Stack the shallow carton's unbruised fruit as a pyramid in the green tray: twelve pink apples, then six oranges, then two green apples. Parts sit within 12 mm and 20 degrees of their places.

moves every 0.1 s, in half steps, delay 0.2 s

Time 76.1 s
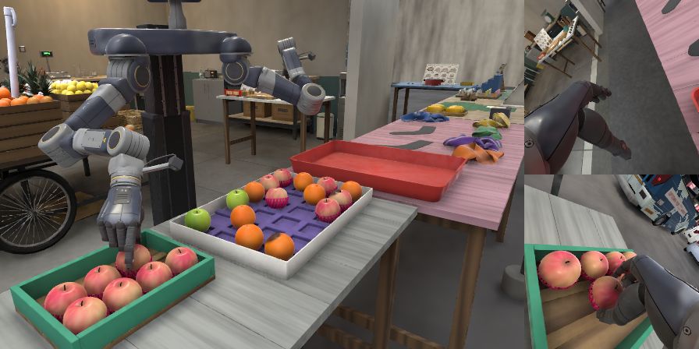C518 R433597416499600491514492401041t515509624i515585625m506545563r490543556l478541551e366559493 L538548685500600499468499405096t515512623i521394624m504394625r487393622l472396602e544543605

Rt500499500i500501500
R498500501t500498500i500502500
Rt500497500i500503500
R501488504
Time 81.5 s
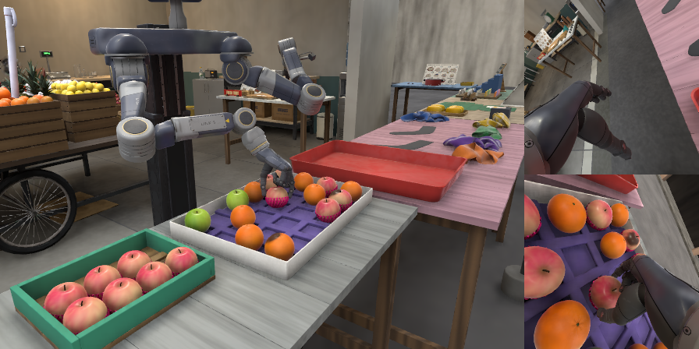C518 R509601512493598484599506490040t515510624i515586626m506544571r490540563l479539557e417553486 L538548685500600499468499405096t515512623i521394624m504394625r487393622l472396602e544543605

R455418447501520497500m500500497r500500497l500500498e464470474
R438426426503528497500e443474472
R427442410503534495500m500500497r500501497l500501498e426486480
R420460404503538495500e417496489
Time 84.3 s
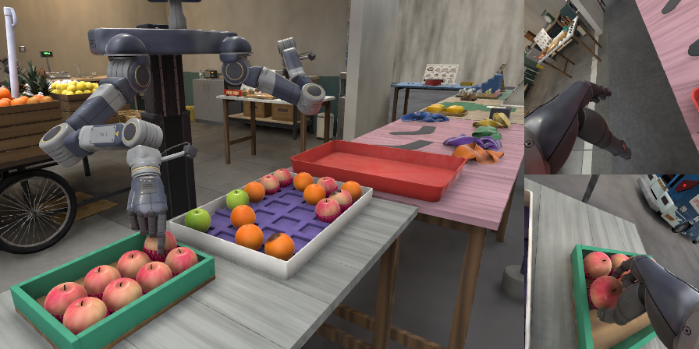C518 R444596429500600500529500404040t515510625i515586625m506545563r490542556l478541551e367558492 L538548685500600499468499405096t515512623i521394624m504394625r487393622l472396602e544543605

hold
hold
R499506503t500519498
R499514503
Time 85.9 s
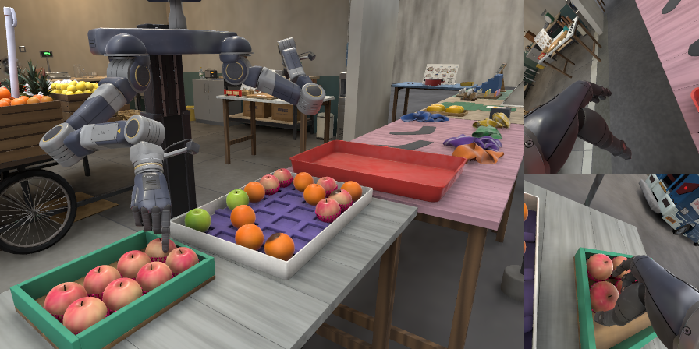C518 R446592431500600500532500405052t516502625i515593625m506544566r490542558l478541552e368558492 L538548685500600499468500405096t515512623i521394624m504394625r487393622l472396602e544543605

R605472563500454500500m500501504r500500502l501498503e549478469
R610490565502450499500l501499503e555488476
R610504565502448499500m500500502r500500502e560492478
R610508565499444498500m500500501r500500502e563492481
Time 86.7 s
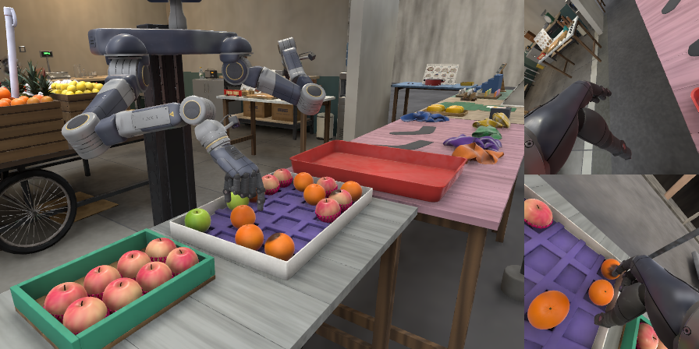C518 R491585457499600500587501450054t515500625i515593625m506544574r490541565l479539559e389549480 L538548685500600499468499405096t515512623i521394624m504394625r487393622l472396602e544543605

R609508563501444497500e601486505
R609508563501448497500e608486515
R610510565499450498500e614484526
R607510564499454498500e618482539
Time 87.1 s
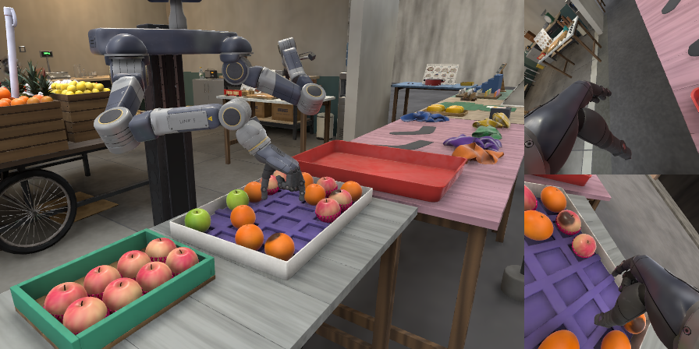C518 R515587471499600500600501491054t515500625i515593625m506544574r490540566l479539559e409546480 L538548685500600499468499405096t515512623i521394624m504394625r487393622l472396602e544543605

R596506555499464498500e610478546
R579506548499474498500
R553506533499486498500
R529502518
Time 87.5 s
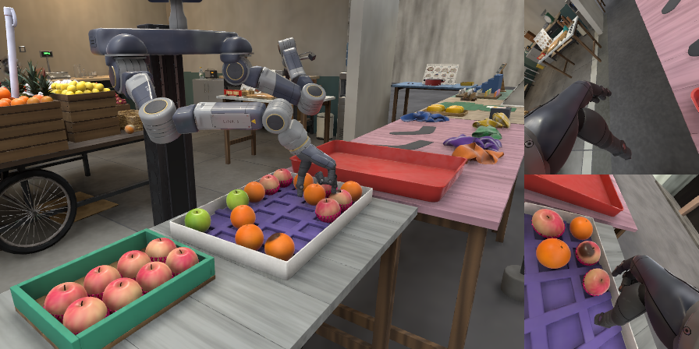C518 R535589483500600500598500520054t515500625i515593625m506544574r490540566l479539559e434541488 L538548685500600499468499405096t515512623i521394624m504394625r487393622l472396602e544543605

R511500507
R501500502500500500500
hold
hold
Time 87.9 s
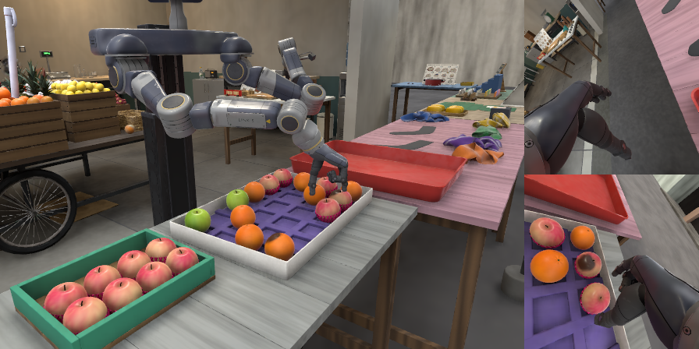C518 R544590488500600500596500526054t515500625i515593625m506544574r490540566l479539559e443539494 L538548685500600499468499405096t515512623i521394624m504394625r487393622l472396602e544543605

hold
R496498499
R493498498
R493498498
hold
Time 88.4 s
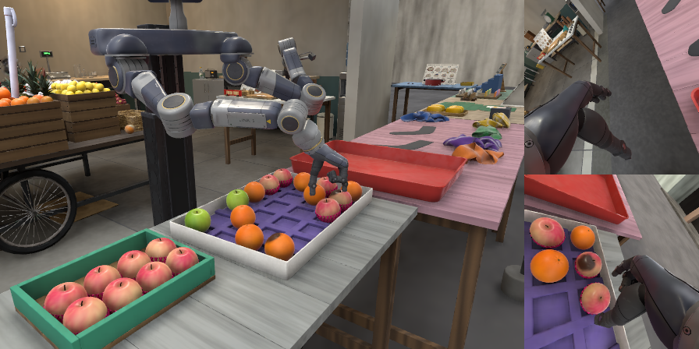C518 R544590488500600500596500527054t515500625i515593625m506544574r490540566l479539559e444539494 L538548685500600499468499405096t515512623i521394624m504394625r487393622l472396602e544543605

hold
R496504501501500496500t500502500i500498500
R494510500502500493500t500504500i500495500
R491522499505500488500t500502500i500499500
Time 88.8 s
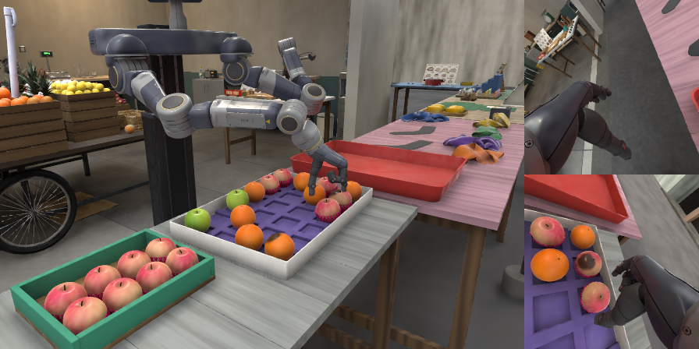C518 R544590488500600500596500527054t515500625i515593625m506544574r490540566l479539559e443539494 L538548685500600499468499405096t515512623i521394624m504394625r487393622l472396602e544543605

R492532496507500483500t500505500i500494500m500500499
R495542497506500485500t500499500i500502500m500500501
R496542501m500500501
R499532504501500497500
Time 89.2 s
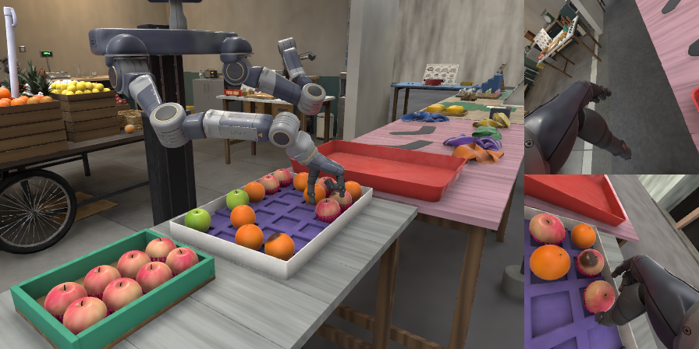C518 R543596488510599504596490526047t515504625i515588626m506544574r490540566l479539559e439545493 L538548685500600499468499405096t515512623i521394624m504394625r487393622l472396602e544543605

R499520503t500503500i500496500
Rt500510500i500489500m500500499
Ri500489500
Rt499510500
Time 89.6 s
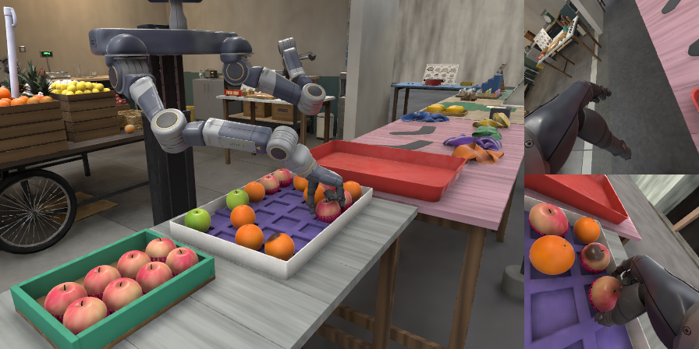C518 R544602488511599505596488526048t516504625i515589626m506544575r490540566l479539559e439550495 L538548685500600499468499405096t515512623i521394624m504394625r487393622l472396602e544543605

Rt499504500
Rt501511499i501487499m500500497r500500497l500500498
Rt501517499i501481499l501500497
R496486499m500500497r500500497
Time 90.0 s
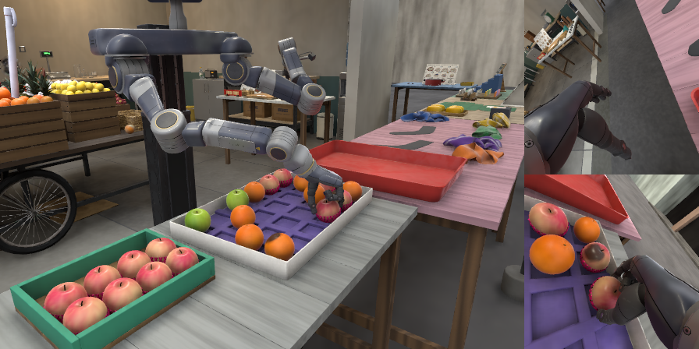C518 R543602488511599505596488526042t515508625i515586625m506544574r490540566l479539559e438550495 L538548685500600499468499405096t515512623i521394624m504394625r487393622l472396602e544543605

R492468496t501520498i501480498m500500497r500500497l501501497
R477444487499504498500m500500497r500500497e474482471
R454428475500510500500m500500497l500500498
R426430459501518502500m500500497r500501497l500500498
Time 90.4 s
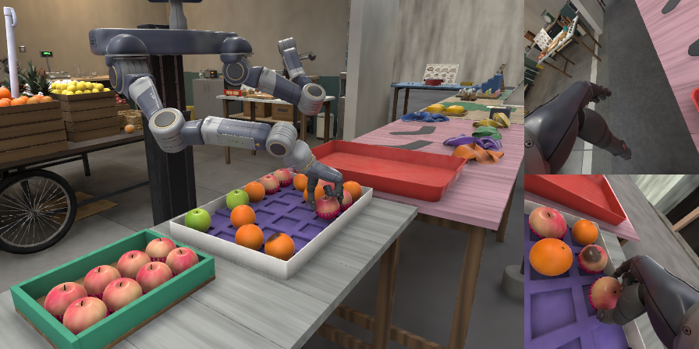C518 R543598487512599505596488526041t515508625i515584626m506544570r490540562l479540555e438549494 L538548685500600499468499405096t515512623i521394624m504394625r487393622l472396602e544543605

R404440445503526501500
R393456436503530501500m500500497r500501497l500501498e399502461
R389468435501532504500e398502472
R386480434501534504500e402506483
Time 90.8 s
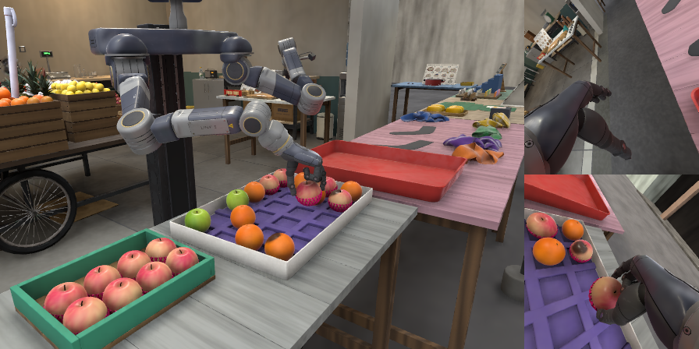C518 R526584477512599503599488510041t515508625i515584626m506544566r490541558l479540553e421547484 L538548685500600499468499405096t515512623i521394624m504394625r487393622l472396602e544543605

R386486434503536503500m500501498r500501499l500501499e404510496
R385490432503538503500e408510503
R385492432503540503500e415508509
R385494432502542506500r499501499e420508513
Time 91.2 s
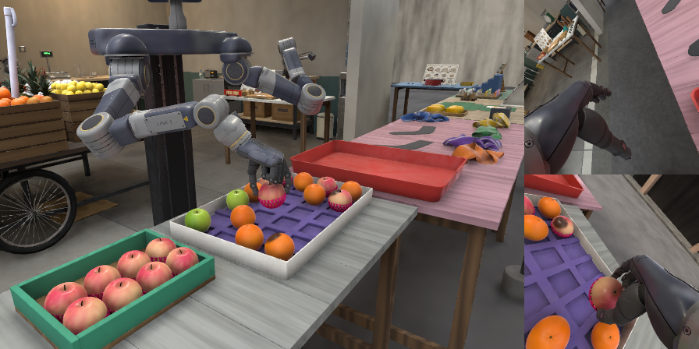C518 R501580462511599501598490484041t515508625i515584626m506544564r490541557l478541552e399549480 L538548685500600499468499405096t515512623i521394624m504394625r487393622l472396602e544543605

R385494432502542506500e428506517
R387494432501542504500e433504520
R387494432501544504500e439500520
R387494432501544504500e445498520
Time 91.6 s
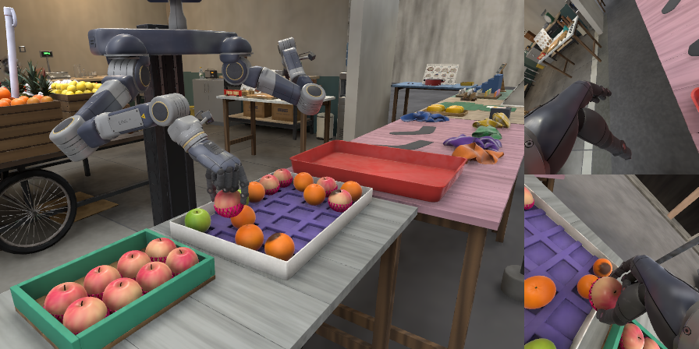C518 R480579449508600500590493457041t515508625i515584626m506545563r490542556l478542551e380551483 L538548685500600499468499405096t515512623i521394624m504394625r487393622l472396602e544543605

R387494432501542504500e452496520
R386492434501542504500e457494518
R386492434501542504500e463492514
R387494432501540504500e468490512
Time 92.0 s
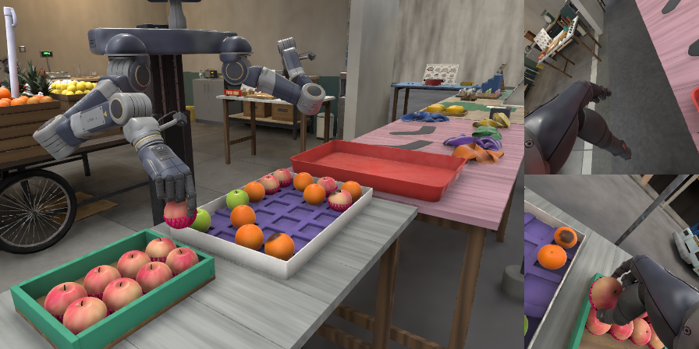C518 R452578432505600499569495427041t515508625i515584626m506545563r490542556l478542551e367551488 L538548685500600499468499405096t515512623i521394624m504394625r487393622l472396602e544543605

R388498433501538504500e474490511
R388504433501536504500e478490509
R388512433501536504500e483490506
R390524435501534504500e489496506
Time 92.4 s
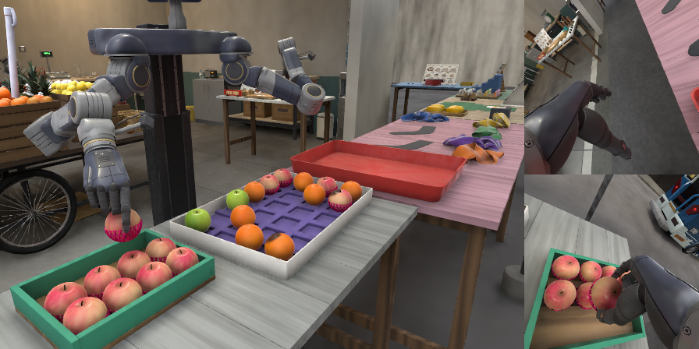C518 R427578416503600499544498410041t515508625i515584626m506545563r490542556l478542551e359550491 L538548685500600499468499405096t515512623i521394624m504394625r487393622l472396602e544543605

R399540440501530502500e495502504
R419556453501524502500e502510506
R443564468499518503500e506516506
R472552484499510503500
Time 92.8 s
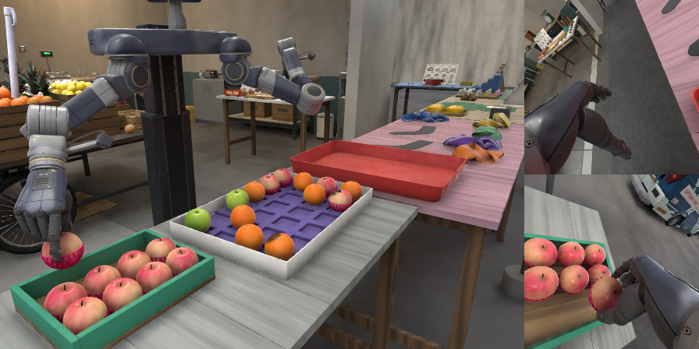C518 R404585402501600500521500402041t515508625i514584626m506545563r490542556l478542551e357549493 L538548685500600499468499405096t515512623i521394624m504394625r487393622l472396602e544543605

R491536497
R501516502
hold
hold
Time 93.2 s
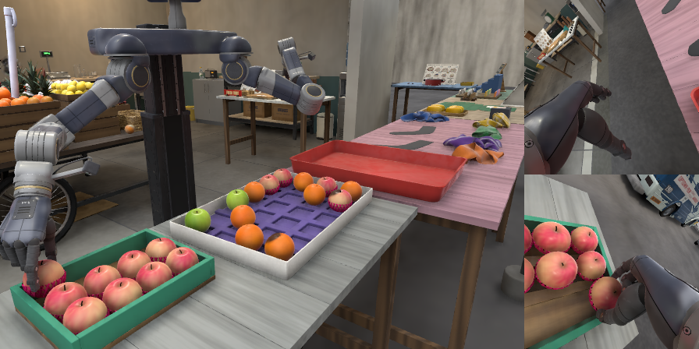C518 R398596399500600500515500401041t515508625i514584626m506545563r490542556l478542551e358552494 L538548684500600500468500405096t515512623i521394624m504394625r487393622l472396602e544543605

R499498503
hold
R501502502
R503508503
R503514503t500520498r500501500
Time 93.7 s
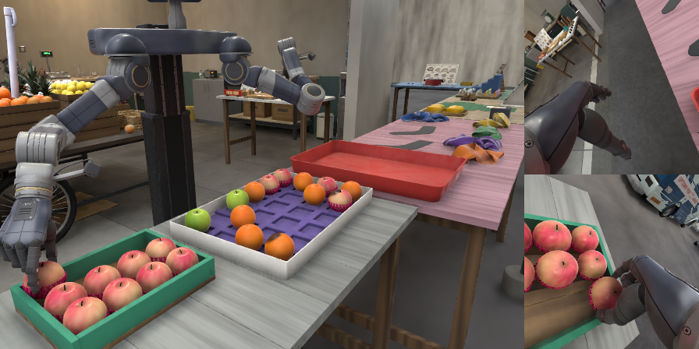C518 R398596399500600500515500401041t515508625i514584626m506545563r490542556l478542551e358552494 L538548685500600500468500405096t515512623i521394624m504394625r487393622l472396602e544543605

R501516502
R501514502t500510500i501490500
Rt501500500i500499500r500499500
R499502503t500498500i500501500
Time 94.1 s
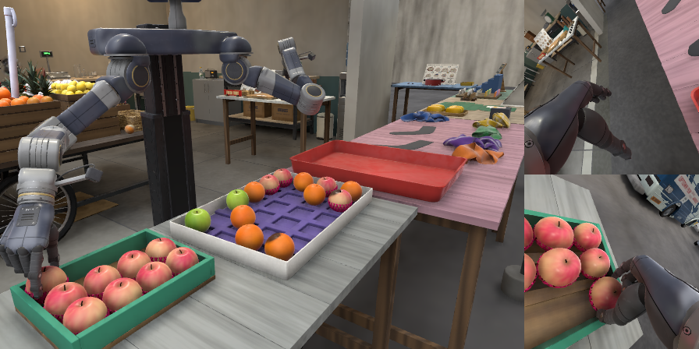C518 R399599399500600500515500401041t515508625i515584626m506545563r490543556l478542551e359554494 L538548685500600500468500405096t515512623i521394624m504394625r487393622l472396602e544543605

R499502503t500497500i500502500
R499494503t499497500i500502500
R499480504
R504458511499498498500t499492500i500507500m500499503r500499502l500499502
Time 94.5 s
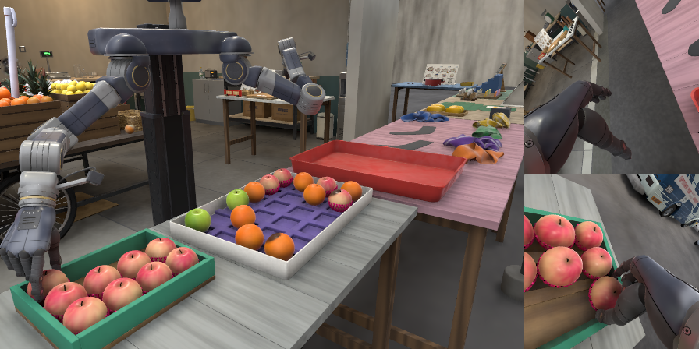C518 R399600399500600500515500401044t516507625i515586626m506545563r490542556l478542551e359554494 L538548685500600499468499405096t515512623i521394624m504394625r487393622l472396602e544543605

R514434525499494498500m500499507r500499504l501498503e483482499
R534426548500488500500t500496500m500498507l501498506e478482503
R556436574500480500500m500500506r500499506e479494513
R568456593500474500500m500500505l500500503e482508521
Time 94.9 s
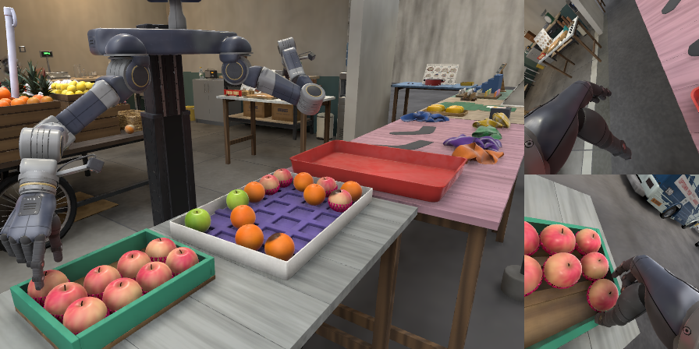C518 R401592401501600500517500401053t515500625i515592626m506544566r490541558l478541553e357552495 L538548684500600500468500405096t515512623i521394624m504394625r487393622l472396602e544543605

R576480604500470500500r500500504l500500502e488516523
R578498609502468499500r500500502l500500502e495522523
R578504609502466499500r500500502e500524519
R580508609502464499500e504520513
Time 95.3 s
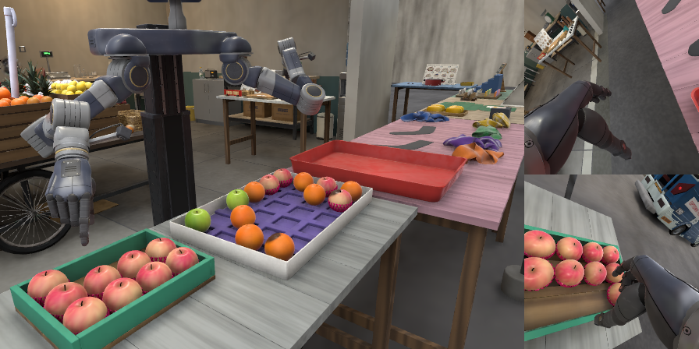C518 R415582420500600499534499406054t515499625i515593626m506543573r490540564l478540558e353553499 L538548685500600499468499405096t515512623i521394624m504394625r487393622l472396602e544543605

R579508607502462499500
R579506607502460499500
R580508609502460499500e516514497
R579506607502460499500e518508490
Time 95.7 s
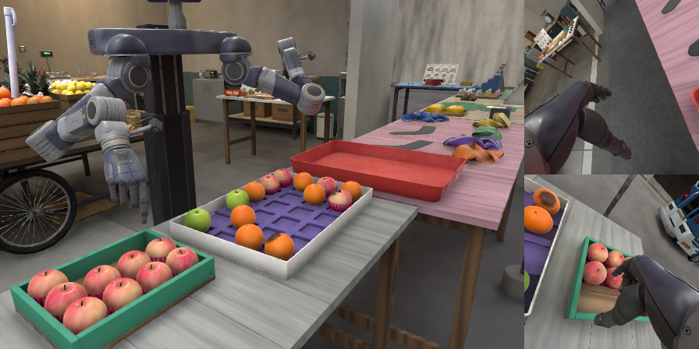C518 R432583443500600499558499418054t515499625i515594626m506543574r490540566l478539559e353558503 L538548685500600500468500405096t515512623i521394624m504394625r487393622l472396602e544543605

R576506606502460499500e527508485
R576506606500460500500e534508481
R577506607500458500500e542508474
R577506607502460499500e551506471
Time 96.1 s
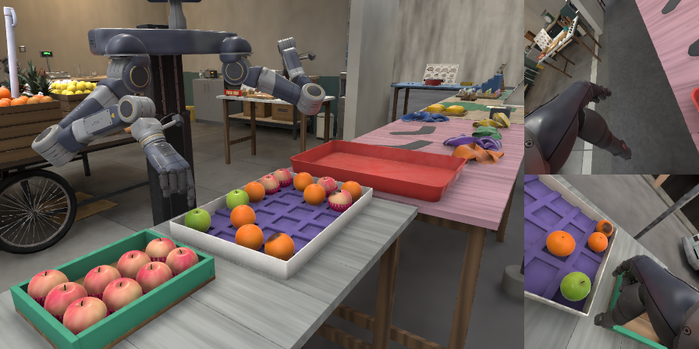C518 R449585467500600500580500439054t515499625i515594626m506543574r490540566l478539559e357561501 L538548685500600499468499405096t515512623i521394624m504394625r487393622l472396602e544543605

R576506606502462499500e559504468
R576506606499462498500e569504467
R576506606499462498500e580504468
R576506606502464499500e591502470
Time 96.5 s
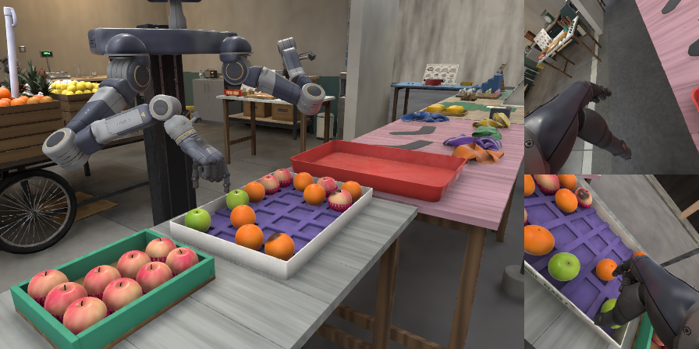C518 R466586490500600500594500466054t515499625i515594626m506543574r490540566l478539559e368562495 L538548685500600499468499405096t515512623i521394624m504394625r487393622l472396602e544543605

R576506606502466499500e599498476
R576506606501468497500e604498485
R576506606499472498500e609496494
R570506599499476498500e606494503
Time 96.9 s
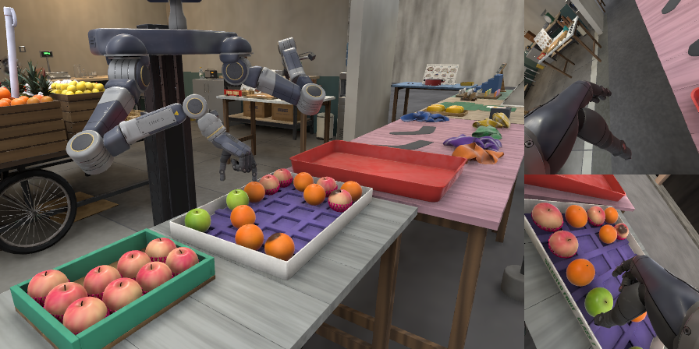C518 R483588513500600500600500493054t515499625i515594626m506543574r490540566l478539559e388562488 L538548685500600499468499405096t515512623i521394624m504394625r487393622l472396602e544543605

R562504587502480499500e594492510
R547502567502486499500
R529502543
R513500521
